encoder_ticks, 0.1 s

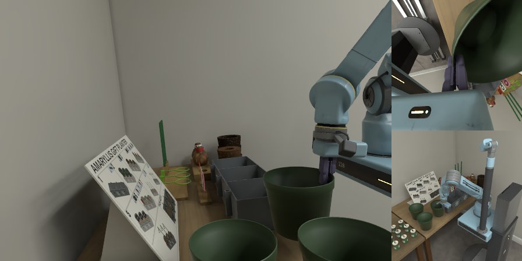R joints -78 45 -57 136 69 38 37, 376 195 161, 13 0 -99, 99 2 13, 2. Torso joints 581. Base. Camera 688 748 369, -5 -99 -12, -99 6 -9
1165,2558,1402,3599,2828,2484,2472,2,581,0,0,2048

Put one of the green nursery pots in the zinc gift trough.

1154,2542,1381,3597,2786,2490,2500,0,582,0,0,2048
